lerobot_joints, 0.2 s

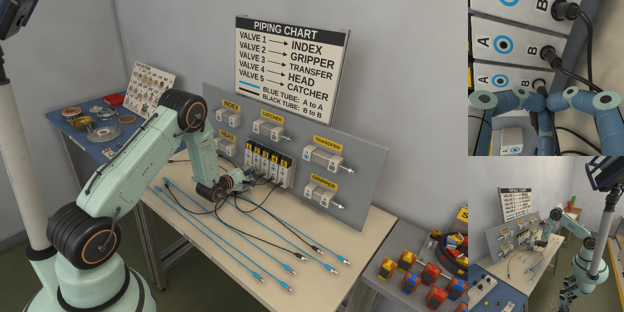R joints -7 48 116 3 -65 -166, 637 70 67, 96 7 -27, -28 25 -93, 2, tips 0 -9 132, 7 5 133, -8 5 133. Torso joints 288. Base. Camera -125 -561 799, 61 58 -55, 69 -72 0
{"j1.pos": -6.8, "j2.pos": 47.9, "j3.pos": 115.8, "j4.pos": 2.9, "j5.pos": -65.2, "j6.pos": -165.5, "grip.pos": 2, "thumb_x.pos": 0.0, "thumb_y.pos": -9.2, "thumb_z.pos": 132.1, "index_x.pos": 7.5, "index_y.pos": 4.8, "index_z.pos": 132.7, "middle_x.pos": -7.7, "middle_y.pos": 5.0, "middle_z.pos": 132.9, "t1.pos": 288.5, "forward.pos": 0.0, "left.pos": 0.0, "turn_left.pos": 0.0}

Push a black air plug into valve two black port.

{"j1.pos": -6.7, "j2.pos": 48.8, "j3.pos": 112.8, "j4.pos": 2.8, "j5.pos": -62.9, "j6.pos": -165.6, "grip.pos": 0, "thumb_x.pos": 0.0, "thumb_y.pos": -2.8, "thumb_z.pos": 130.0, "index_x.pos": 0.5, "index_y.pos": 0.4, "index_z.pos": 128.5, "middle_x.pos": 0.3, "middle_y.pos": 0.0, "middle_z.pos": 127.9, "t1.pos": 288.5, "forward.pos": 0.1, "left.pos": 0.0, "turn_left.pos": 0.0}
